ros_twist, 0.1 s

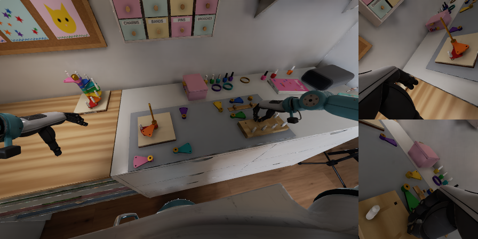R 424 -485 57, -1 0 -100, 94 35 -1, 3, tips 15 36 125, 24 52 126, 6 56 126. L 416 304 171, 0 0 -100, -91 42 0, 96, tips 15 12 123, 21 -106 124, 4 -106 125. Base. Head -12 52. Camera 131 -15 538, 60 -13 -79, -21 -98 0

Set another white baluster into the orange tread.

right_twist: {linear: {x: 0.001, y: 0.015, z: 0.086}, angular: {x: 0.00, y: 0.00, z: 0.00}}
right_gripper: {position: 0.000}
right_thumb: {thumb_x: 0.000, thumb_y: 0.000, thumb_z: 0.000}
right_index: {index_x: 0.000, index_y: 0.000, index_z: 0.000}
right_middle: {middle_x: 0.000, middle_y: 0.000, middle_z: 0.000}
left_twist: {linear: {x: 0.000, y: 0.000, z: 0.000}, angular: {x: 0.00, y: 0.00, z: 0.00}}
left_gripper: {position: 0.096}
left_thumb: {thumb_x: 0.000, thumb_y: 0.000, thumb_z: 0.000}
left_index: {index_x: 0.000, index_y: 0.000, index_z: 0.000}
left_middle: {middle_x: 0.000, middle_y: 0.000, middle_z: 0.000}
cmd_vel: {linear: {x: 0.000, y: 0.000}, angular: {z: 0.00}}
head: {pan: 0.00, tilt: 0.00}
